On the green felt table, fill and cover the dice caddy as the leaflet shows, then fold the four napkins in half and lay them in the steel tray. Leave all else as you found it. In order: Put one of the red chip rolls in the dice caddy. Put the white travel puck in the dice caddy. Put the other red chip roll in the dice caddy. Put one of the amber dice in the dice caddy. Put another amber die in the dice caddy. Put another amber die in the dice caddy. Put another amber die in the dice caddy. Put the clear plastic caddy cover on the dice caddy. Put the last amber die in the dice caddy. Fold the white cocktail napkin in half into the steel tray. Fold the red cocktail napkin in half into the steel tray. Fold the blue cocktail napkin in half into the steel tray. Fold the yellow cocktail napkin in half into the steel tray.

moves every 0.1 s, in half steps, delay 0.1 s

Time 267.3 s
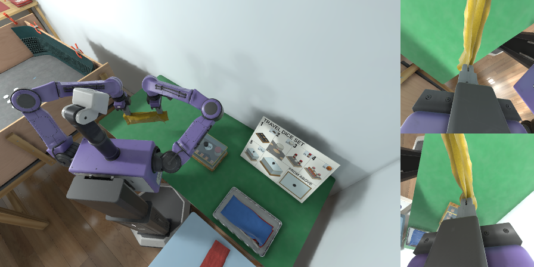C558 R435726430500600500502500600002e507675391 L389726431500600500499500400002e320644387

B506499418
B506499416
B505499414
B505499413
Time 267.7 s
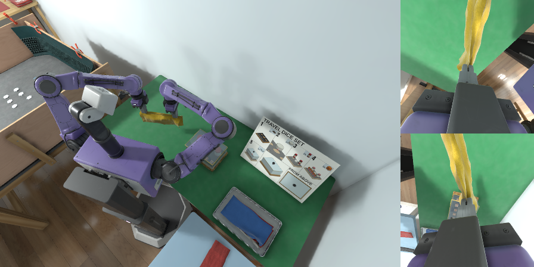C558 R458726421500600500525500597002e518675366 L413726433500600500475500403002e335644406

L500500500 B506498411
B507498410
B506498410
B506498411
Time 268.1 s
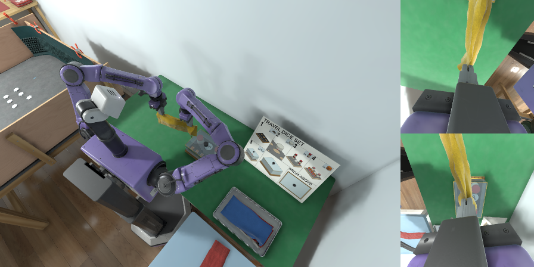C558 R479726406500600501549500587002e523675337 L438726428500600500451500413002e356644423

B506498410
B506498411
B505498412
B505498413
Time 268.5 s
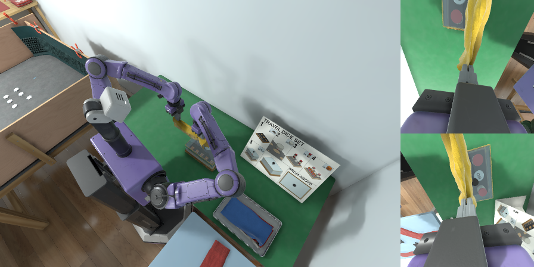C558 R495726385500600501570500571002e520675308 L462726417500600500430500428002e381644433

B505498414
B506498417
B506498419
B505498422
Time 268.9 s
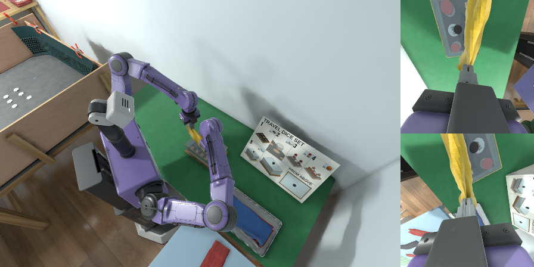C558 R505726362500600501585500552002e510675281 L481726402500600500415500448002e406644437

B504498425
B504498428
B505498431
B504498435
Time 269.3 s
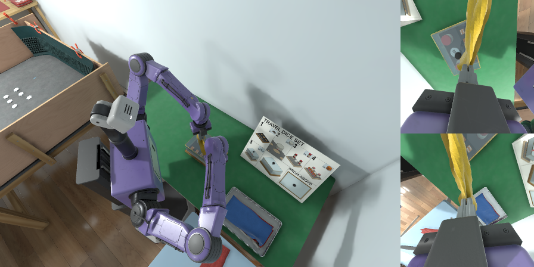C558 R509726341500600501595500533002e496675260 L494726385500600500406500467002e429644435

B504498439
R499500502 B503498444
B503498448
B503498453
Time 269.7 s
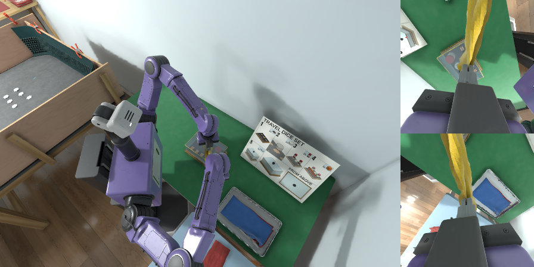C558 R509726323500600501599500516002e482675245 L501726369500600500401500484002e447644429

L498500503 B503498457
B502498464
B502498469
B501498473
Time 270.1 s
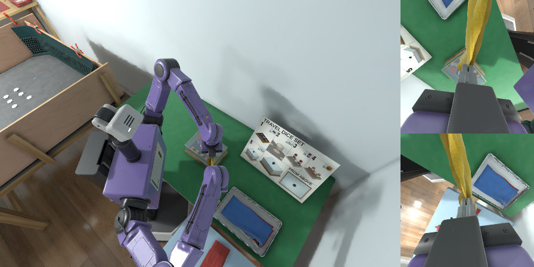C558 R507726312500600501600500504002e470675237 L505726358500600500400500495002e458644424

B501498479
R500500500 B500498485
R501500503 B500498490
L501500503
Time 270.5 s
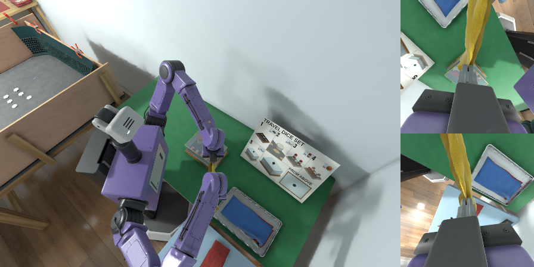C558 R506726306500600501600500499002e464675233 L506726353500600500400500501002e464644421

hold
hold
hold
hold
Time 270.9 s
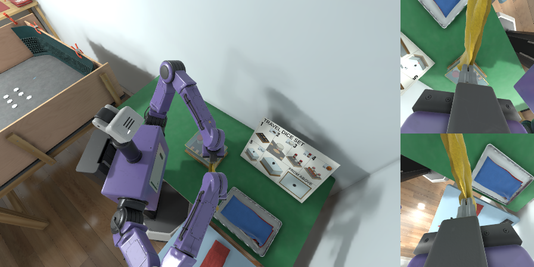C558 R506726307500600500600500498002e464675233 L506726353500600500400500501002e465645420

B500500500
hold
hold
hold
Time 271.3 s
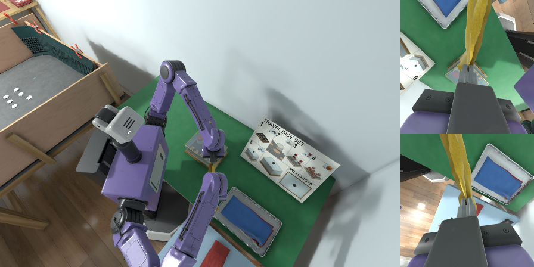C558 R506726306500600500600500498002e464675233 L507726353500600500400500501002e465645420

hold
hold
hold
hold
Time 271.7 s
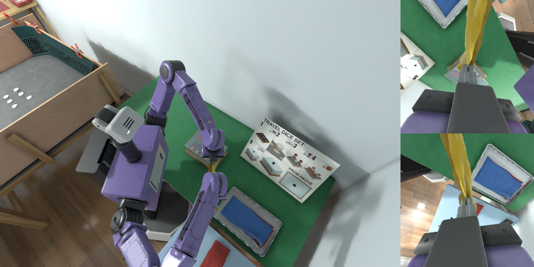C558 R506726306500600500600500498002e464675233 L506726353500600500400500501002e465645420

hold
Le504504505
Le527520522
Le547538538
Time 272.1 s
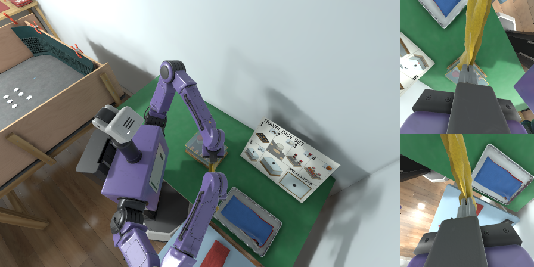C558 R506726306500600500600500498002e464675233 L506726353500600500400500501002e465645421

L500500500e561552546
L499502502e564560546
Le562566540
Le559568534
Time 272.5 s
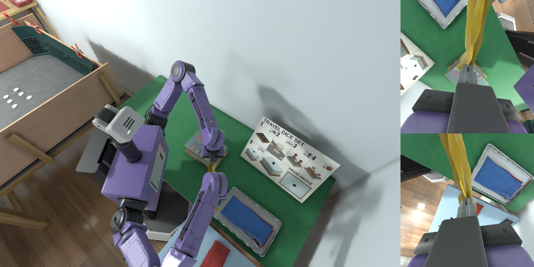C558 R506726306500600500600500498002e464675233 L506726353500600500400500501002e474653428

Le556570527
Le553570521
R510502499499496497500 L506502501501498498500e539554513
R523504499499492495500 L514504499500494496500e521530503
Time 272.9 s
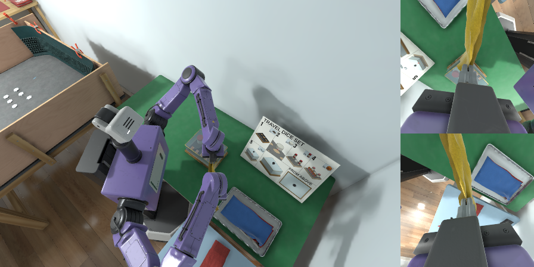C558 R506726306501600500600499498002e464675233 L506726353501600500400501500002e485665434

R546508496499486490500 L525508496501488489500
R567512495500480484500 L535512495502482485500
R585516496502476480500 L545516494502476480500
R594518496503474479500e528540504 L551518492503474479500
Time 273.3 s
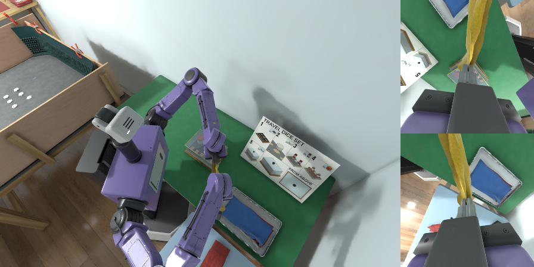C558 R515728306507600501599493508002e466677234 L511728352507600501401507492002e487669433

R599518496504472477500e527546501 L554518490504472477500
R600518497505472475500e528548504 L554518490506472478500
R602516498507472476500e525546505 L555518488507472476500
R601516500507472476500e524546507 L555518488507470476500
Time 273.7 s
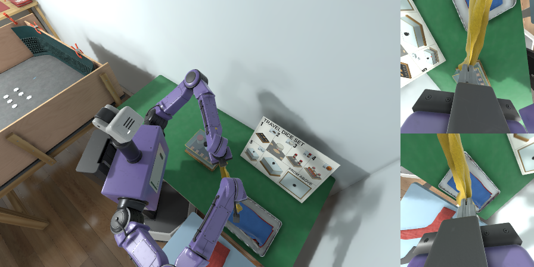C558 R533731306520598505595479525002e471685235 L521731350520598506405521475002e488667428

R599518499507472476500e520546505 L556518486508472477500
R598518501508472477500e521546507 L556518486508472477500
R594520501510472478500e520546509 L555520485510474478500
R589522502510474478500e519544511 L550520485509474480500
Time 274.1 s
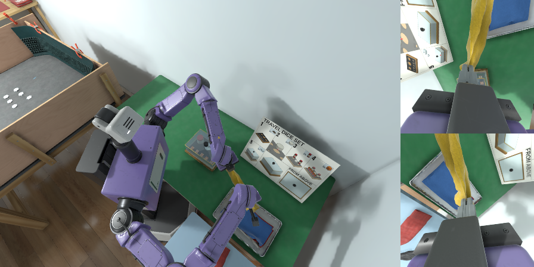C558 R550734306531594515585466539002e476693237 L531734348532594515415535461002e490665419

R581524503509476480500e516542512 L545522486510476483500
R576524504510478483500e515540513 L542524487509478484500
R570526503509480484500e516536516 L540526486509480484500
R567526504509482484500e517538519 L541528489510480487500
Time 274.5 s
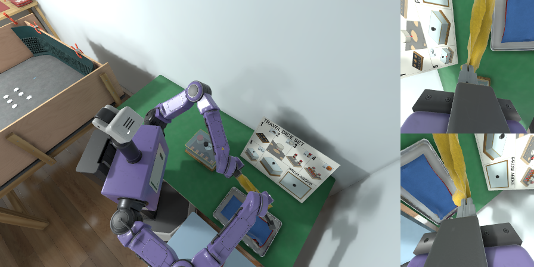C558 R565739306537589525574455549002e479700240 L539738345538589525426546451002e492664408

R566526505511482485500 L539528488510480487500
R566526505511482485500 L539528488510480487500
R564526504511482485500 L538526485510482487500
R564526504510482487500 L538528485511482488500e511532437
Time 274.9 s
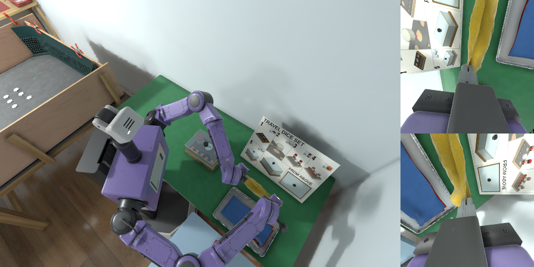C558 R577744307541584535564446554002e483707244 L547743343541584535436554445002e493667397

R562526505511482488500 L538526485511482488500
R559524506511482488500 L537526487510482490500
R550520505509486489500 L532522488509486492500
R537514503507490492500 L522516490506490494500e507534467
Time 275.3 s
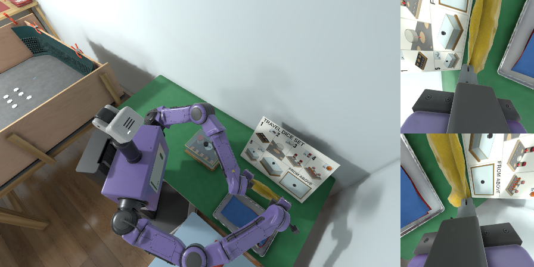C558 R588749308541579546554438558002e487712251 L554748340542579545446562442002e495673386

R521506503503494495500 L512508495505494496500e507524483
R509504500
hold
L498500499
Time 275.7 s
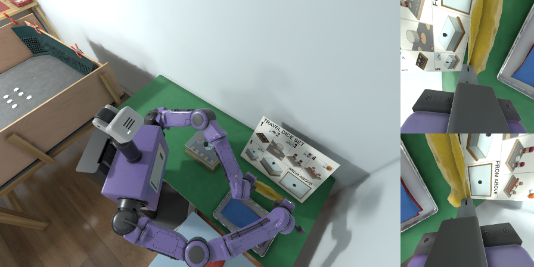C558 R591750309542577549550436558002e489714257 L556750339542576549450564442002e496678381

hold
hold
hold
hold
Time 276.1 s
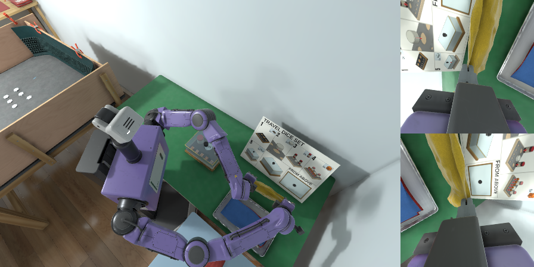C558 R591750309542577549550436558002e489714256 L556750339542576549450565442002e496678381

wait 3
R500500500
R498504499498502499500 L497506501
R497510498498504499500 L497512498497498501500
R492520493496504500500 L491522495496498502500
R490528490493504501500e492516486 L487528490495500504500
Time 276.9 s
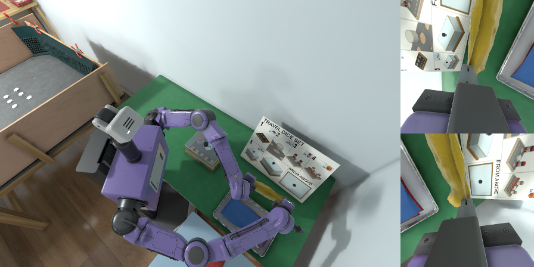C558 R591751309543577548550436558002e488714256 L556751339542577549450564442002e496678381

R485532482490504501500e494516483 L481532485494500506500
R481532477489504503500e493512480 L478532478491500508500
R475528472487502506500e491498476 L474530473490500510500
R472524468488500509500e490498478 L471526470489500512500
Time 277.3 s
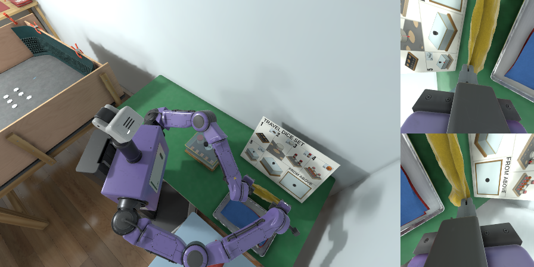C558 R589756306543580543552439560002e487716252 L553756336539580546448560439002e497680380

R471520465488500509500 L470520467490500510500
R473518466488500509500 L470516467491500508500
R478514474492500507500 L475512474492500507500
R484508479494500506500 L480510482
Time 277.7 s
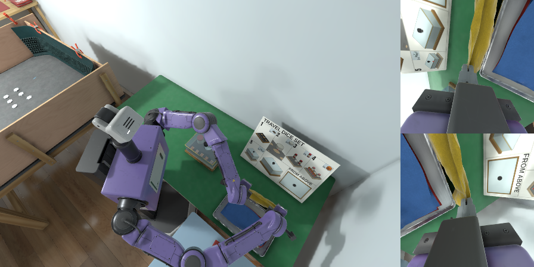C558 R583760300538585537555447564002e485716248 L548760331534585540445553436002e497682379

L491506492496498502500
hold
L500500500
hold
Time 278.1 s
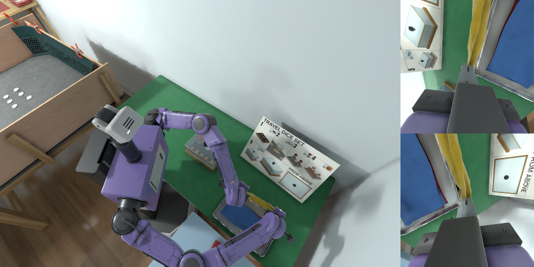C558 R581761298536586535557450565002e484715247 L546762328533587538444550434002e497682378

hold
L499498502
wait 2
R496502495498500499500 L495500497499500502500
R491506488496500500500 L491504492498500503500
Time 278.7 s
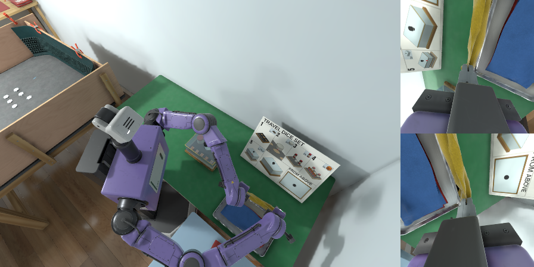C558 R581761298536587535557450566002e484715247 L546762328532587538444550434002e497682378

R482510478494500503500 L482508483497500505500e502512497
R478514474493500505500 L477512475494500506500
R475518467493500505500 L473516471494500506500
R473520466493500505500 L472520468494500506500
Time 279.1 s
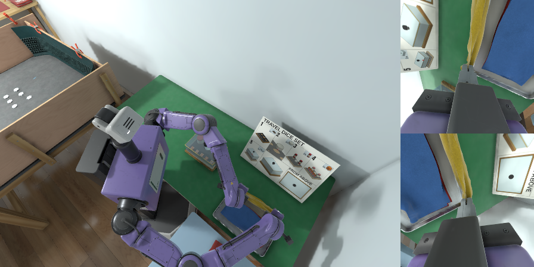C558 R579763295535588532557453567002e483716244 L543763325530588536443547433002e497684378

R471522465494500506500 L470522467494500506500
R471522465494500506500 L469522466494500506500
R471522465495500504500 L469522469495500504500
R472522468495500504500 L471522470495500504500
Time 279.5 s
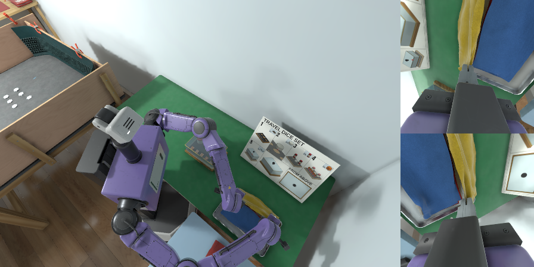C558 R574767289532590529559457569002e479716239 L539767319527591532441542431002e497686375

R474522469495500504500 L473522471
R474522469497500505500 L473522471495500504500
R476520470497498505500 L475520472e497518485
R476520470497498505500e482514483 L475518472495500504500
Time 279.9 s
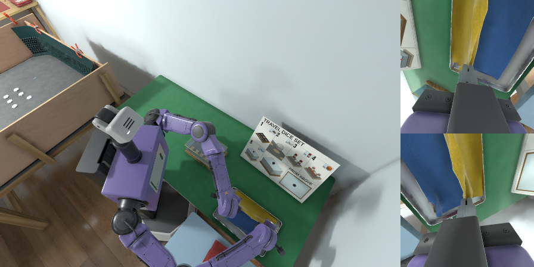C558 R569771284529592527560461570002e476716235 L534771314526592530440539430002e496688371

R479518472497498505500e483514486 L474518473
R479518472499500506500e483510486 L475518474496500502500
R480516475 L477518475e496520486
R480516475500500504500 L478518478498500503500e498524487
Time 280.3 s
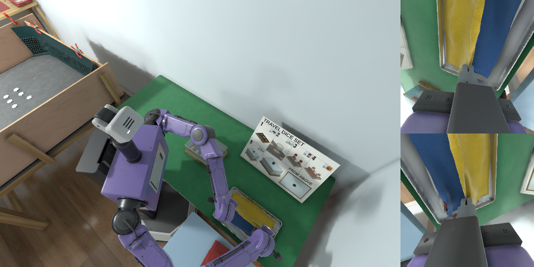C558 R565774278526593526560463571002e473718232 L529774309524593528439537430002e495691368

R482514476 L480516479e499526490
R482512478501498503500 L480514479e498524487
R484512479 L481512480e498524492
R485512482 L482512483e498524492
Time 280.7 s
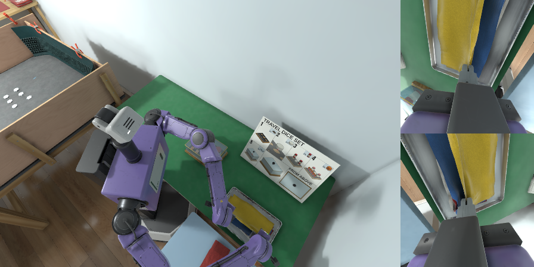C558 R561777274524593526561464571002e470719229 L526777305523594527439535429002e495695366

R488510484 L487508486e499520495
R493506489 L491508492e500518496
hold
R499500497
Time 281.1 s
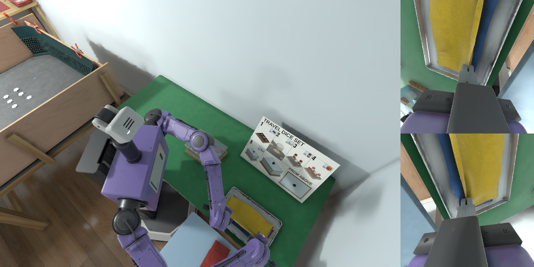C558 R559779272523593527561464571002e468720227 L524779302523594527439535429002e495699364

hold
hold
R499500497 L498500499
L497500498
R499500495497500501500 L495502497
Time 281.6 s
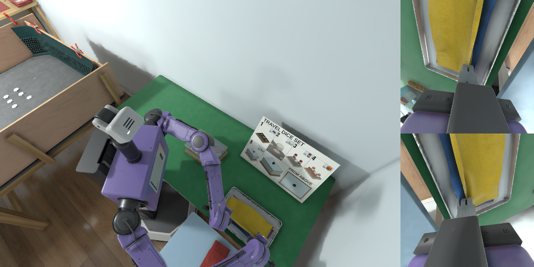C558 R558779271523593527561464571002e467720227 L523779302523594527439535429002e495700364

R497502494 L494502494500500500500
R496502491 L494502494
R494502490 L492502493
R494502490 L492502493
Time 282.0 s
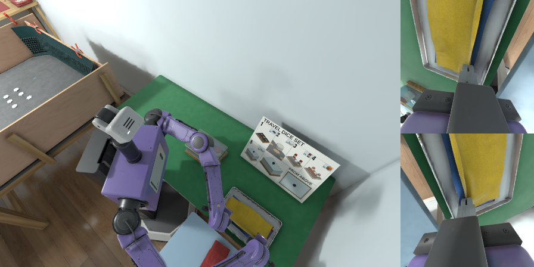C558 R558780270523594526561466571002e467720227 L522780300523594526439535429002e494700363

R495502493 L492504493e500514500
R497502494 L495502497499500502500e506520501
L497502498e506518506
hold
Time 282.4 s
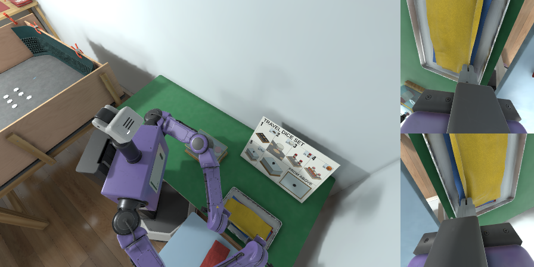C558 R557780269523594526561465571002e466720226 L521780299523594526439535429002e494702363

R501498498
hold
hold
hold
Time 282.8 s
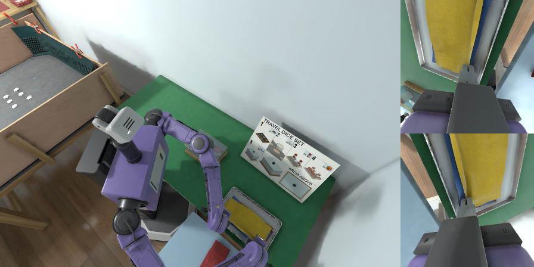C558 R556780269523594526561466571002e466720225 L521780299523594526439534429002e494703363

R503494502499500502516 L502496504500498500516
R507490504 L503494506
R506488506 L503492506
R502492504 L501492503
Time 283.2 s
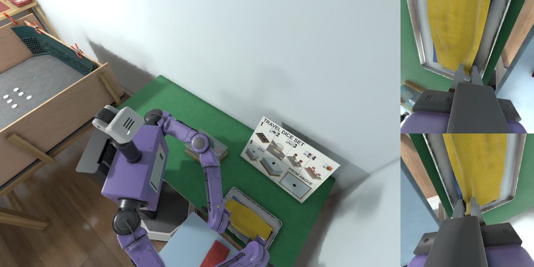C558 R557779269522594526561466572018e466719226 L522780300522594526439534428018e494703364

R499494502 L500492500
R498492499 L499492497
R497490498 L498490499
R497488498 L498488499
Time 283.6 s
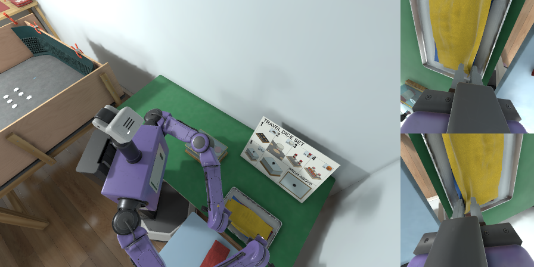C558 R557778269522594526561466572018e467719226 L521778300522594526439534428018e495702364

R495484497497502501500 L497484498499500502500
R496480495 L494480494498500503500
R495474493496500502500 L494474494498500503500
R495470493495500504503 L495468493496500502503
